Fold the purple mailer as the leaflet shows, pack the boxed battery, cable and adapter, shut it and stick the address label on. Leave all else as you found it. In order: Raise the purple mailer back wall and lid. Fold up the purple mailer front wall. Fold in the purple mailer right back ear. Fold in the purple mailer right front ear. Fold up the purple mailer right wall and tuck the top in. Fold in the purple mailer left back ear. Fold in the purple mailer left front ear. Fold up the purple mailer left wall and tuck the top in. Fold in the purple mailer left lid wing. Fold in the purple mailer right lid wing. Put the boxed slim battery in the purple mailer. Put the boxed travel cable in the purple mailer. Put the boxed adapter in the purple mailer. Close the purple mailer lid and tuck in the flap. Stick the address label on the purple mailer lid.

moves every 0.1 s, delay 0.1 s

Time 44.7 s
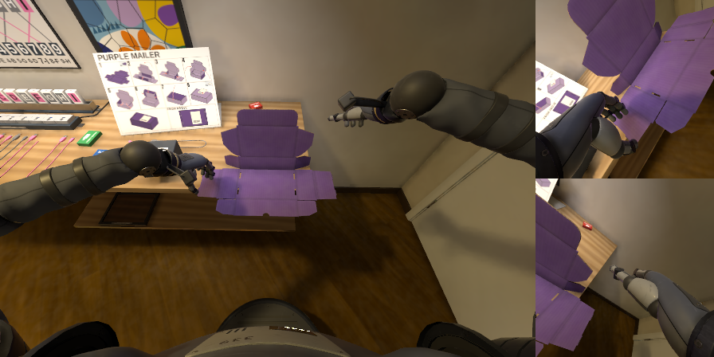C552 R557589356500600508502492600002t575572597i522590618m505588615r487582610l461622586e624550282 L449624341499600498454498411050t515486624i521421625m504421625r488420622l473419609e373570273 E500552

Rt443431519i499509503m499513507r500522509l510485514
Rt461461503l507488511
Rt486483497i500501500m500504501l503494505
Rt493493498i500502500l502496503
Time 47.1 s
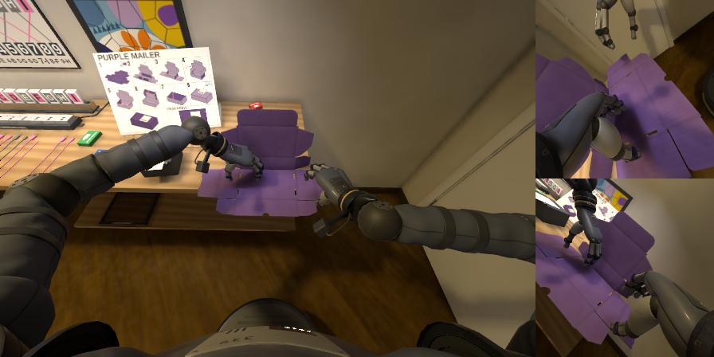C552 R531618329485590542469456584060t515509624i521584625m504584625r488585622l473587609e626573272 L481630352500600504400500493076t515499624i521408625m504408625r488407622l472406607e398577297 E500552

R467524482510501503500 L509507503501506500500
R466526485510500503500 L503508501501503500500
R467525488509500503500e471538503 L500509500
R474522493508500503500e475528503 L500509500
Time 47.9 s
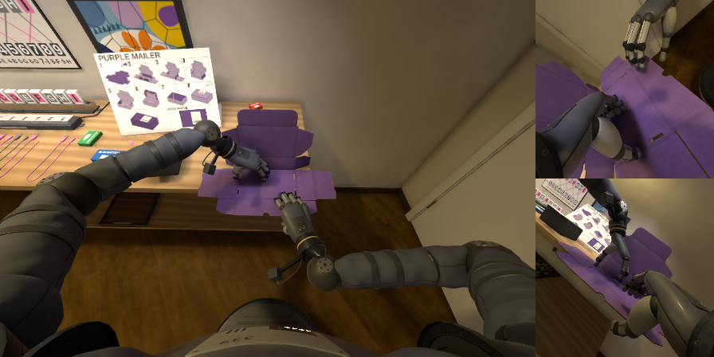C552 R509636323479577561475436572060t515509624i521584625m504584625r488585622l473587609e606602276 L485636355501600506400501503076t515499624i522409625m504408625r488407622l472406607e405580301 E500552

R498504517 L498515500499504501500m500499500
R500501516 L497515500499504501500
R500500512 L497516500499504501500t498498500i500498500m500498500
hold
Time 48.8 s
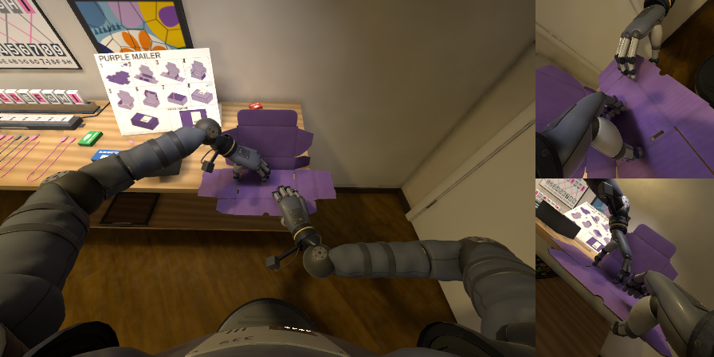C551 R509637329479577561475436572060t515509624i521584625m504584625r488585622l473587609e605602278 L485636355501600506400501508076t518499625i520409626m504407625r488407622l472406607e406580302 E500552

R500502503 Lt496496500i501500500m500501500
R500502504 Lt497489500i501504500m500503500
Lt498482500i501508500m500505500
Lt498481500m500505500
Lt498485500i501507500m500502500
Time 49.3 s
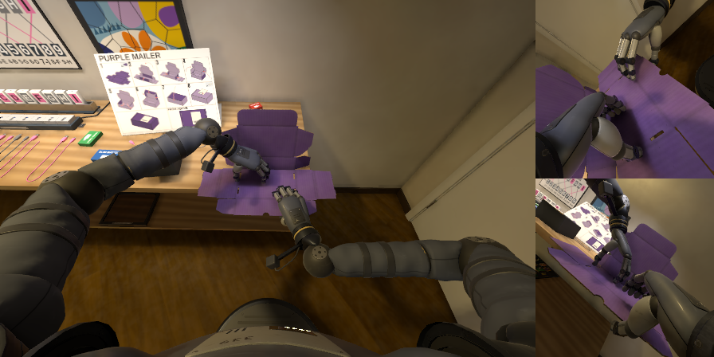C551 R509637329479577561475436572060t515509624i521584625m504584625r488585622l473587609e605602278 L485636355501600506400500508074t518498625i520408625m504410625r488407622l472406607e406580302 E500552

Lt497489500i501506500
R500498503 Lt497493500i501504500m500498500
R500493503499499500500 Lt497495500i501503501m500497500
R500486506497499499500 Lt497496500i501502501
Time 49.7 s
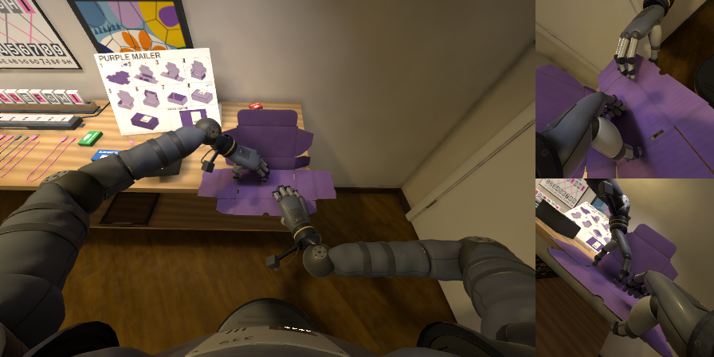C552 R509637330479577561475436572060t515509624i521584625m504584625r488585622l473587609e605601278 L485636355500600506400500508074t518499624i520408625m504412625r488407622l472406607e406580302 E500552

R500478510495500498500e502486514 Lt497497501
R500475516493500497500e500481520
R499476522490500497500t499505500 Lt497497500i501501500m500499500
R499480527489500496500 Li501500500
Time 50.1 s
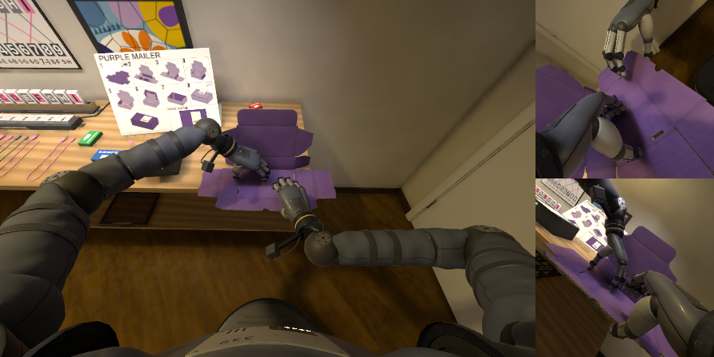C551 R509628333481582554473443577065t516504624i521584625m504584625r488585622l473587609e605594285 L485635355501600506400500508076t518499625i520409625m504409625r488407622l472406607e406580302 E500552

R499486531489500496500t498508500 Lt497498500
R499492534488500496500t498509500
R499497536488500496500t498511500e491477522
R499503534488500496500t498513500
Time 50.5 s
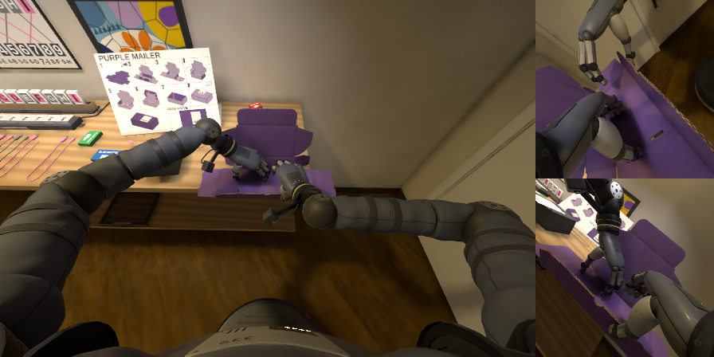C551 R508623343485590541470457585066t516503624i521584625m504584625r488585622l473587609e604588292 L485635355501600506400500508076t518500624i519409625m504409625r488407622l472406607e406580302 E500552

R499507530489500496500t498514500
R500508524492500497500t498515500
R500510517495500498500t498515500
R500513512
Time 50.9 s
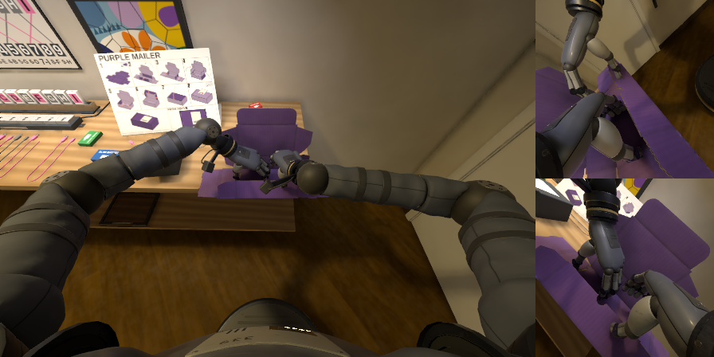C551 R508625353490596526468472590062t515507624i521584625m504584625r488585622l473587609e600582298 L485636355501600506400500508076t518500624i519408625m504409625r488407622l472406607e406580302 E500552

R501515510
R501518509t499512499
R502521510t500513499
R503522510
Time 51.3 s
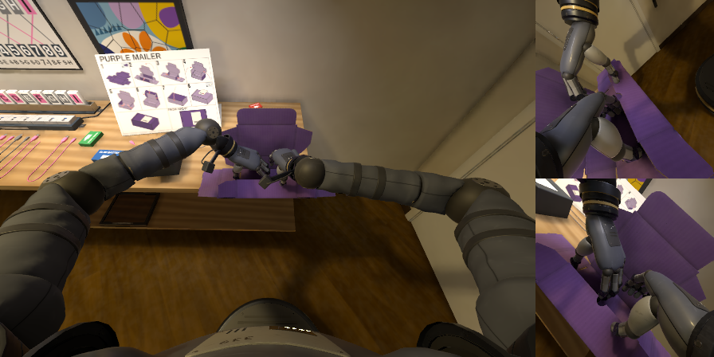C551 R508627356491597524467475591062t513508624i521584625m504584625r488585622l473587609e598582300 L485636356501600507400500508076t517500624i519408625m504409625r488407622l472406607e406580303 E500552

R503521509
Rt502514500
hold
Rt503514501
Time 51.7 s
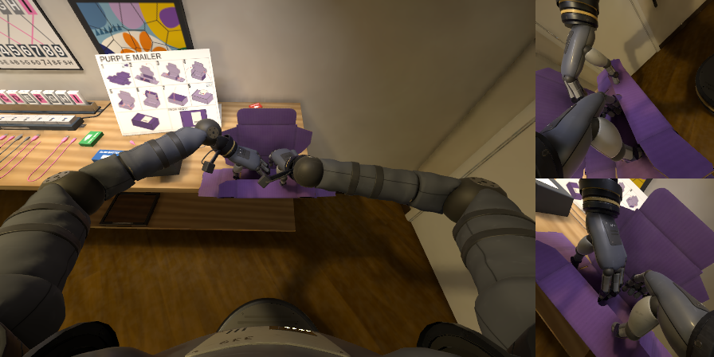C551 R508627356492597523467476591062t513508623i521584625m504584625r488585622l473587609e597582301 L485636356501600507400500508076t517499624i518408625m504409625r488407622l472406607e406581304 E500552

Rt503515501
Rt504515501
hold
Rt504516500
hold
Rt505516500
hold
hold
Rt505517500
hold
Rt506517500
hold
Rt506517500
hold
hold
Rt506518499
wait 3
Rt506518499
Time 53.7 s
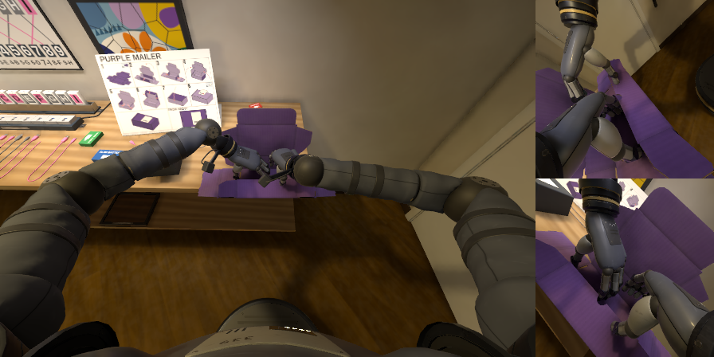C551 R508627356492597522467477591060t515509625i521584625m504584625r488585622l473587609e597581301 L485636356501600507400500508076t516500624i518408625m504409625r488407622l472406607e406581304 E500552

hold
Rt507518499
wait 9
Rt507518498
hold
hold
hold
hold
Rt507519499
hold
Rt507519500
hold
R501518507
R501516505503501502500
R501511501504501502500
R500506497505501502500t506517499e504506494
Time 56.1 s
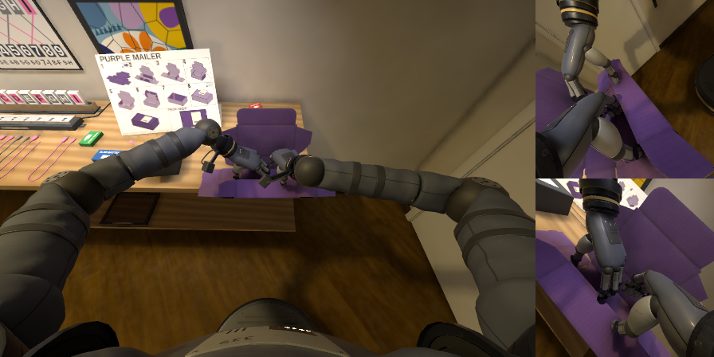C551 R508627356492597522467476591059t515511625i521584625m504584625r488585622l473587609e598582300 L485636356501600507400500508076t517500624i518408625m504409625r488407622l472406607e406580303 E500552

R499500494506500503500t506514499
R499494490505500503500t505510499
R501493485504500502500t501504499
R504493479503500501500t499498500
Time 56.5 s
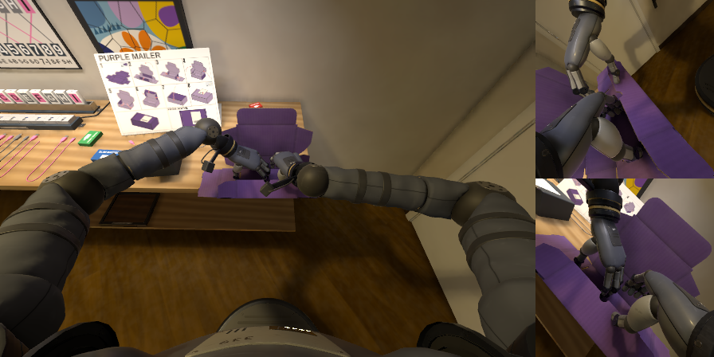C552 R508624349490595528468470590045t521524624i521584625m504584625r488585622l473587609e601583296 L485636355501600506400500508076t518500624i519408625m504409625r488407622l472406607e406580302 E500552

R513495475501498500500t497494500
R525496473498496499500t496492500e530489480
R535496478496494498500t496489500e538478475
R542494488494492498500t497490500e541470470
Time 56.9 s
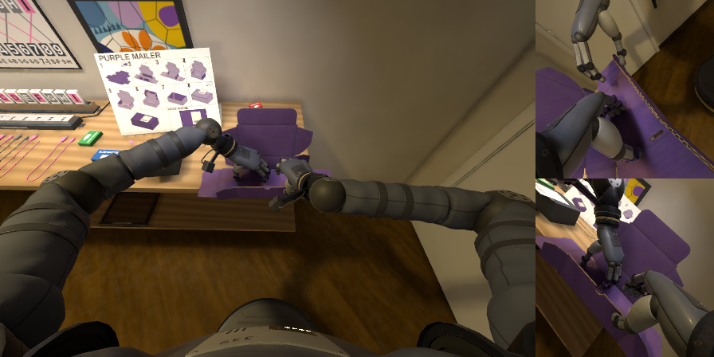C552 R514622339489595529466469589050t519520624i521584625m504584625r488585622l473587609e609581291 L485636355501600506400500508076t518500624i519408625m504408625r488407622l472406607e406580302 E500552

R545494502493491497500t498493500e538466469
R546492516493490497500e531463472
R545490525494489497500
R545489528495490497500
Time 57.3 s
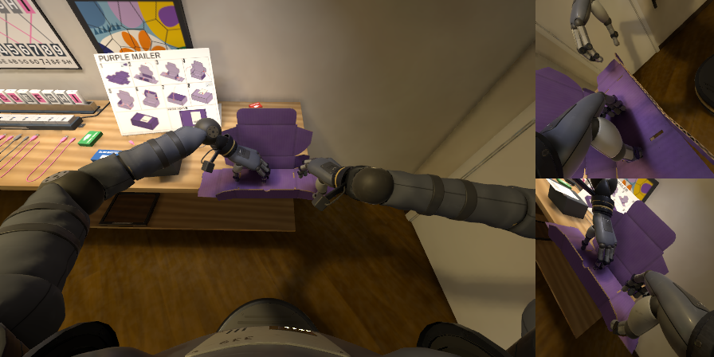C551 R533618338490598520453478585059t516510624i521584625m504584625r488585622l473587609e624567279 L485636355501600506400500508076t518500624i519408625m504409625r488407622l472406607e406580302 E500552

R540491526495491498500
R530494520496493499500
R518496513498496499500
hold
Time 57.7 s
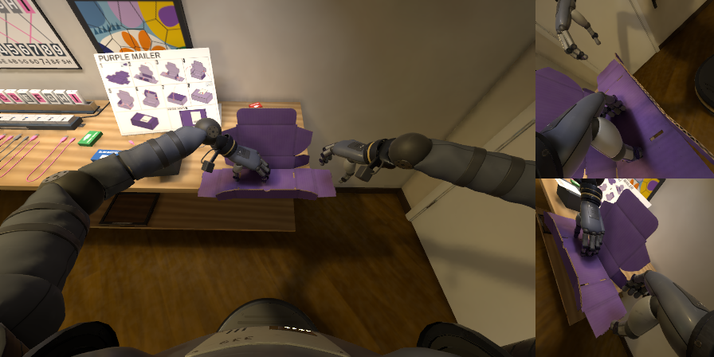C552 R550614347491599512441485579059t516510624i521584625m504584625r488585622l473587609e630557272 L485636355501600506400500508076t518500624i519408625m504409625r488407622l472406607e406580302 E500552

R501502503
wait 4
R499502502
hold
hold
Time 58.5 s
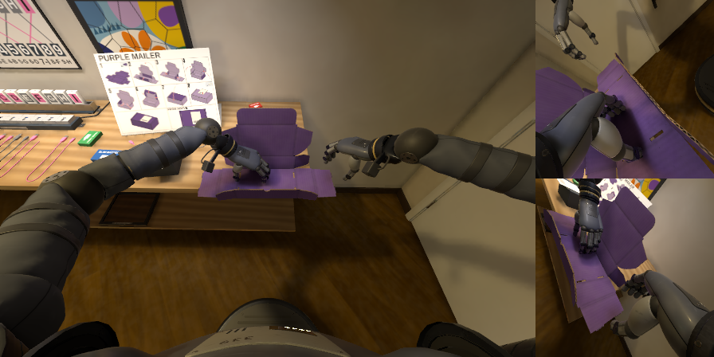C552 R552613348491599512440485579059t516510624i521584625m504584625r488585622l473587609e630557272 L485636355501600506400500508076t518500624i519408625m504409625r488407622l472406607e406580302 E500552

hold
Rt504502501i500504500m500501500
Rt528516500i501516498m500512502r499504500
Rt550540488i503540488m500536498r498517500l497507498
Rt550562469i505548478m500550491r496543489l493519492
Rt522572455i505540476m500549481r496549481l490527485
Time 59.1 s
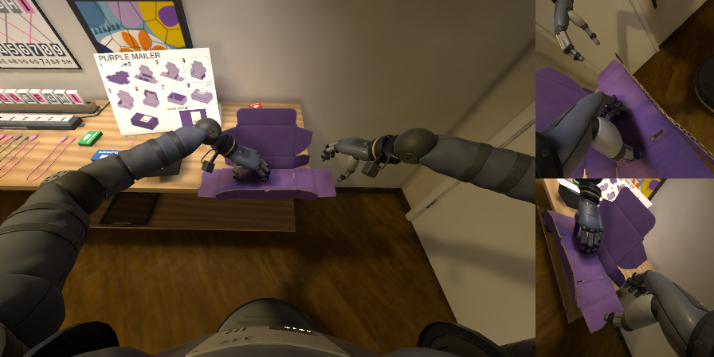C552 R552613348491599512440486579062t543524624i522602623m504598627r487591622l472588609e630557272 L485636355501600506400500508076t518500624i519408625m504409625r488407622l472406607e406580302 E500552

Rt493559460i503520484m500534479r497539478l491525483
Rt484535475i501508491l494518483
Rt489512492i500501498m501505495
Rt496497506i501493507m501477515r500492507l499502497
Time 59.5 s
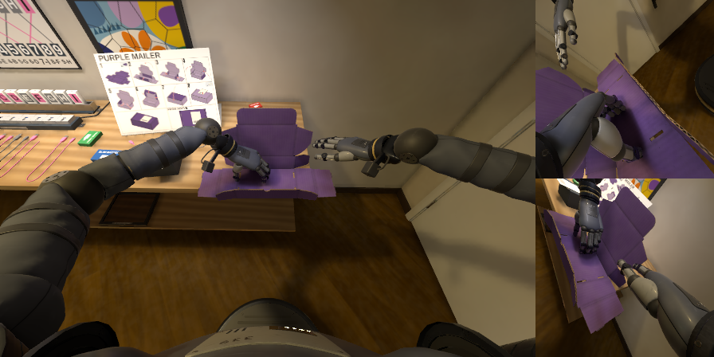C552 R552613348491599512440485579030t561602574i527641599m504651605r483643600l461620588e630557272 L485636355501600506400500508076t518500624i519408625m504409625r488407622l472406607e406580302 E500552

Rt492488514i502485513m501419517r503445522l502479514
Rt484482518i502474519m501394478r506403497l511434513
Rt477482513m501419442r507408455l517418479
Rt480490506r503449441l513441456
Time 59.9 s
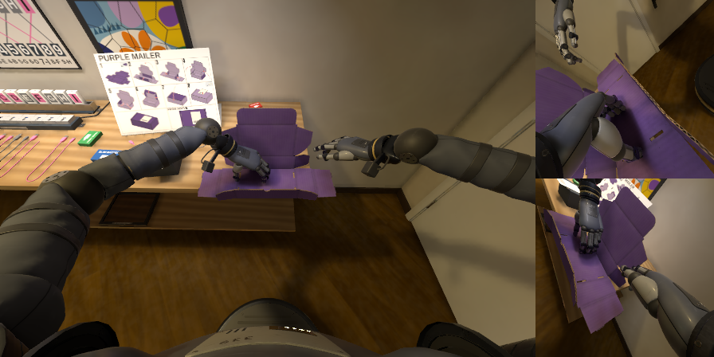C552 R552613348491599512440486579000t552591588i528627612m505573621r487588621l464596602e630557272 L485636355501600506400500508076t518500624i519408625m504409625r488407622l472406607e406580302 E500552

Rt489496499i500492504l508480457
Rt497497500l503499483
Rt500496502i500496502m500500498r500501494l501501495
R502504505498499501500l501500497
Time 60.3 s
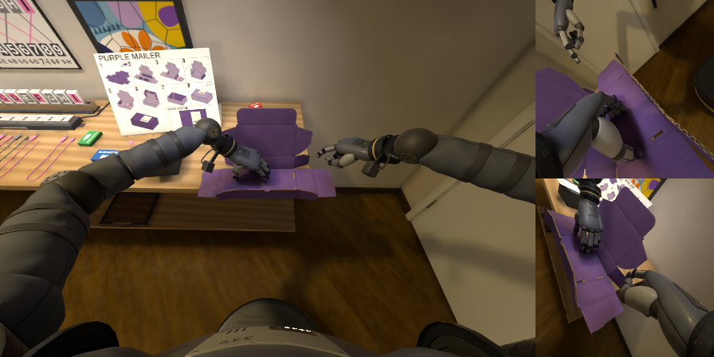C552 R552613348491599512440485579000t533581593i529612621m506540565r490537563l478537557e630557272 L485636355501600506400500508076t518500624i519408625m504409625r488407622l472406607e406580302 E500552

R506509510495498503500t500498501
R512515516492498506500
R518521523489497509500
R518525529489497509500
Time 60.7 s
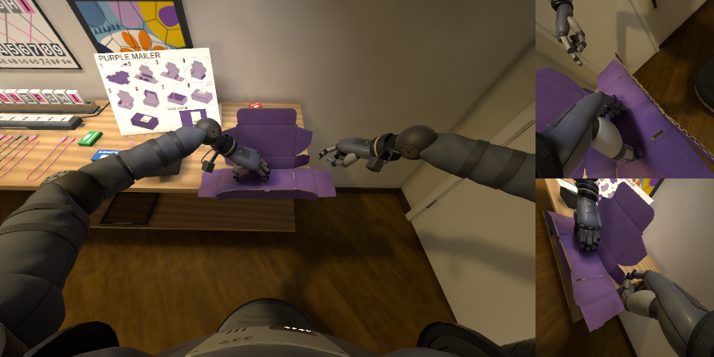C551 R554616351487599505439488578000t533578595i529610621m506540564r490537559l478537555e629557273 L485636355501600506400500508076t518500624i519408625m504409625r488407622l472406607e406580302 E500552

R511527534490498508500
R500528535493498506500
R489527535
R480522528e476511526
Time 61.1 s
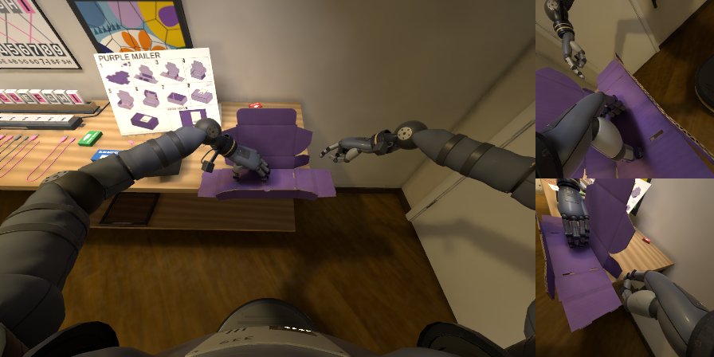C552 R559627363475596490437492577000t533578594i529610621m506540564r490537559l478537555e622565283 L485636355501600506400500508076t518500624i520408625m504409625r488407622l472406607e406580302 E500552

R473515516
R474509503
R479507492
R488504484
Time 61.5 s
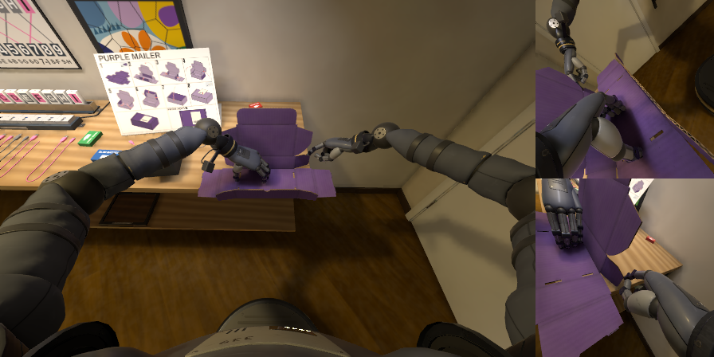C552 R549634370475596490437492577000t533578594i529610621m506540564r490537559l478537555e614569291 L485636355501600506400500508076t518500624i520408625m504409625r488407622l472406607e406580302 E500552

R498502476
R499502471
R494502470499500500500e514490486
R486502475
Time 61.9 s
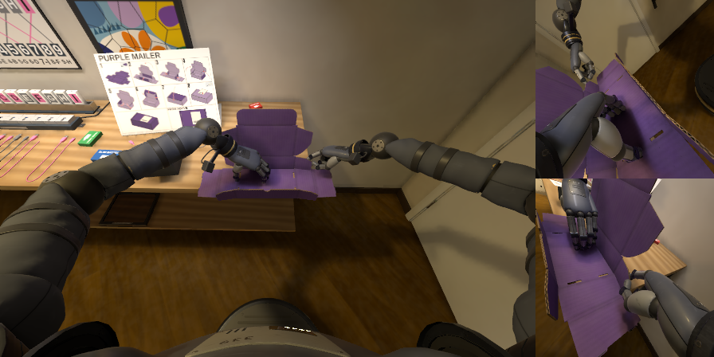C552 R546635360475596490437491577000t533578594i529610621m506540564r490537559l478537555e619567287 L485636355501600506400500508076t518500624i520408625m504409625r488407622l472406607e406580302 E500552

R478501482
R473502491i501498500
R469501502i502498500
R470502512
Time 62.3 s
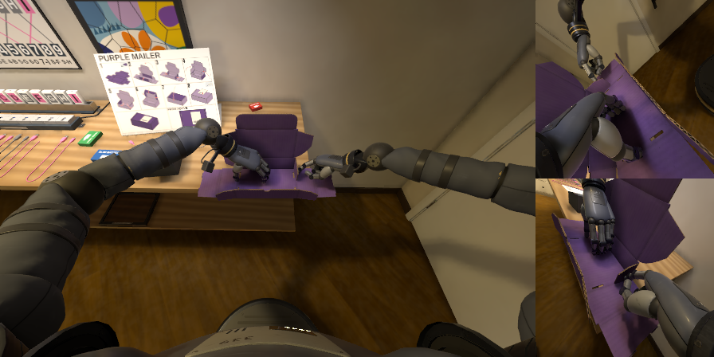C552 R538635351475596490438492578000t533578594i527610621m506540564r490537559l478537554e620564286 L485636355501600506400500508076t518500624i520408625m504409625r488407622l472406607e406580302 E500552

R475501520i502500500
R483501520
R490502514
R496502508i500502500
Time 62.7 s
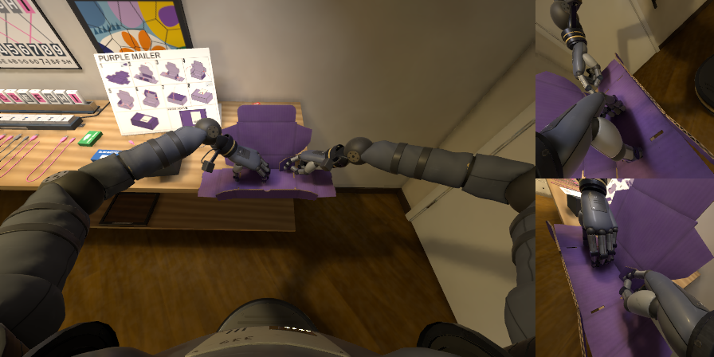C552 R527634357475596490437492577000t533578594i529607622m506540564r490537559l478537555e612566294 L485636355501600506400500508076t518500624i520408625m504409625r488407622l472406607e406580302 E500552

R499502505
Ri499504499
Ri499505498
Ri499506498
Ri499507498
Ri499507498
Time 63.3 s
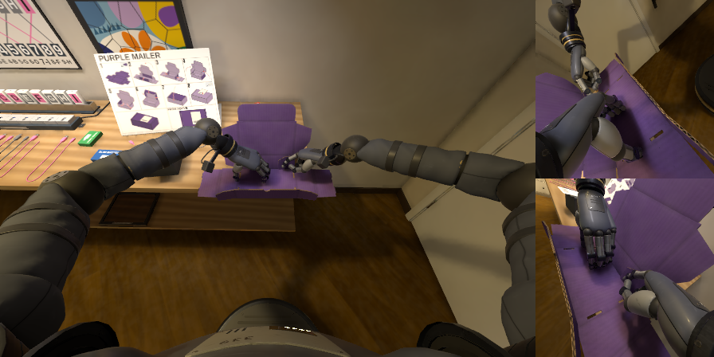C551 R526635358475596490437492577000t533578594i530607623m506540564r490537559l478537554e611566295 L485636355501600506400500508076t518500624i520408625m504409625r488407622l472406607e406580302 E500552

hold
Ri498506497
Ri498507497
R501501501
R504500495i498508497e506494496
R509496489i499507497
R514493483
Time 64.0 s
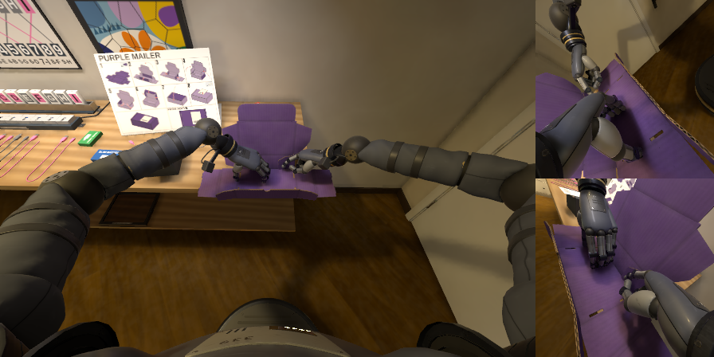C552 R527634357475596490437492577000t533578594i528612621m506540564r490537559l478537554e612565294 L485636355501600506400500508076t518500624i520408625m504409625r488407622l472406607e406580302 E500552

R516487482
R516480486i500498501
R517476492i501495502
R521475497
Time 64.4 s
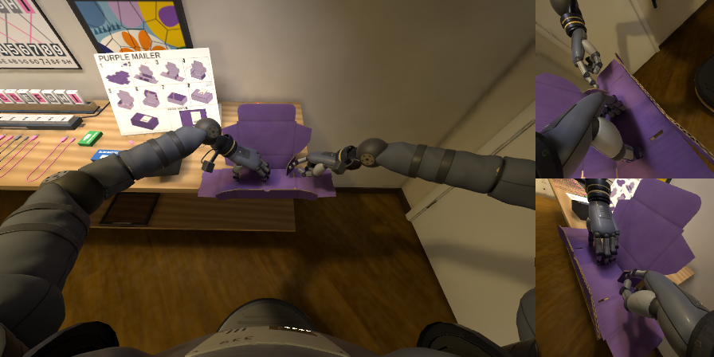C552 R533628349475596490437492578000t533578594i528615619m506540564r490537559l478537554e620561287 L485636355501600506400500508076t518500624i520408625m504409625r488407622l472406607e406580302 E500552

R530478502
R540480508
R541483516
R533485525i500499500e501495499
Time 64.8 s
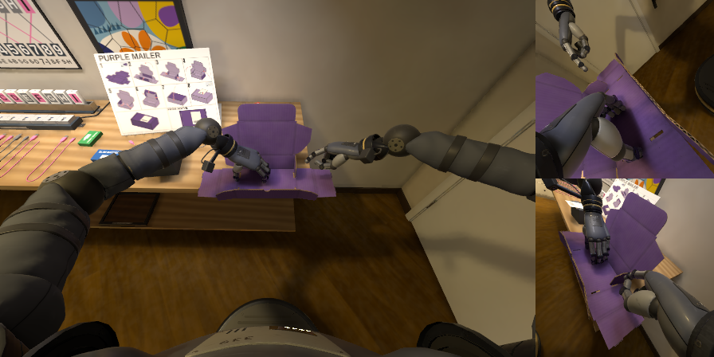C552 R547617349475596490437492578000t533578594i529611621m506540564r490537559l478537554e626557278 L485636355501600506400500508076t518500624i520408625m504409625r488407622l472406607e406580302 E500552

R521486536e493496512
R509487547e483499526
R496489547e477501532
R482493538e476498531
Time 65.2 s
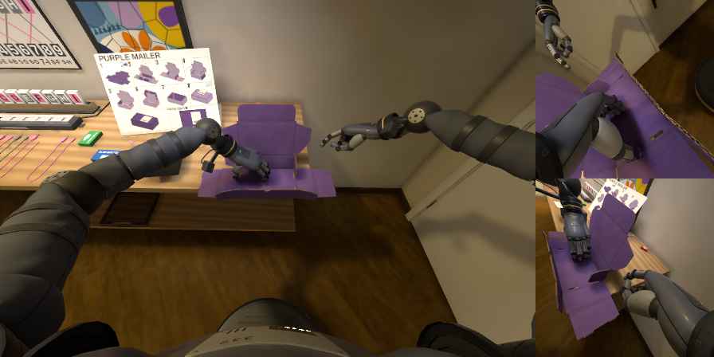C552 R556610365474596490437492577000t533578594i529609621m506540564r490537559l478537554e621556286 L485636355501600506400500508076t518500624i520408625m504409625r488407622l472406607e406580302 E500552

R474496522
R473499505
R480501491
R491502482
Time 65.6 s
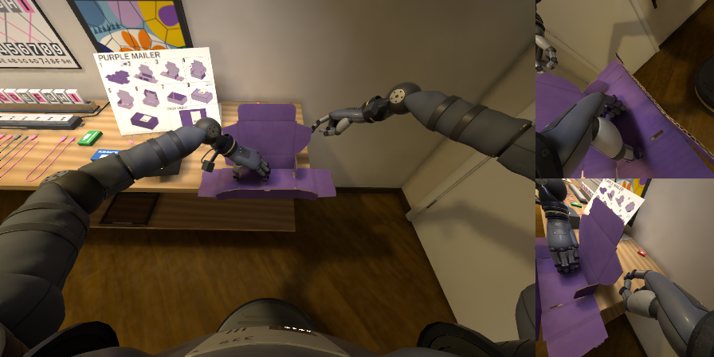C552 R548607372475596489437492577000t533578594i529610621m506540564r490537559l478537554e616555292 L485635355501600506400500508076t518500624i520408625m504409625r488407622l472406607e406580302 E500552

R498501480
R500501483
R503502492
R509503503
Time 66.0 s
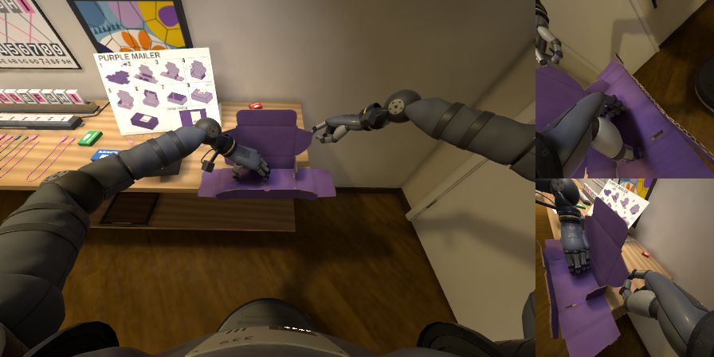C552 R545607364475596490437492578000t533578594i529610621m506540564r490537559l478537554e620554288 L485635355501600506400500508076t518500624i520408625m504409625r488407622l472406607e406580302 E500552

R518505507499499500500
R528507503499497500500
R529509492498493500500
R522511479496489499500e509502487
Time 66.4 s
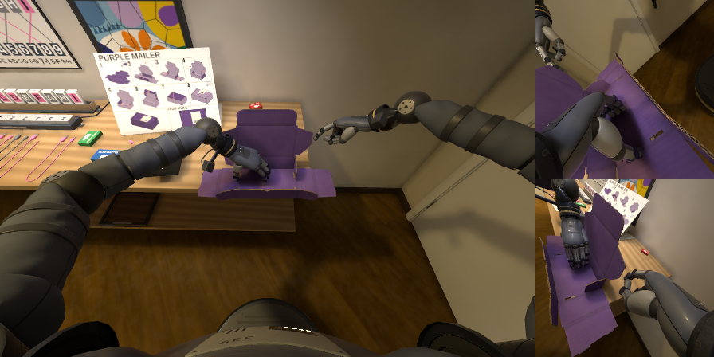C552 R555609363475596488435492576000t533578594i529610621m506540564r490537559l478537554e623557283 L485635355501600506400500508076t518500624i520408625m504409625r488407622l472406607e406580302 E500552

R513513470495485498500e508500488
R508513467495483498500
R505511470495485499500
R504508478496489499500
